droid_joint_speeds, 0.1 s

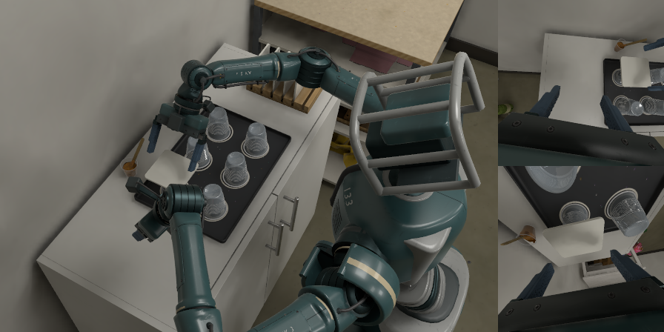R joints 91 14 -79 65 -69 71 137, 557 63 937, -1 63 -78, -100 -2 -1, 106. L joints 133 64 -113 118 -87 73 44, 469 261 991, 49 -9 -87, -17 -99 0, 76. Torso joints 263. Base. Camera 26 707 2002, 27 -54 -80, -88 -48 3

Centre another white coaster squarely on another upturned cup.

[0.26, 0.19, -0.04, 0.25, -0.10, 0.33, -0.32, 0.00, 0.00, -0.01, 0.00, 0.00, 0.00, 0.00, 0.01, 0.31, -0.001, 0.000, 0.000, 0.00]
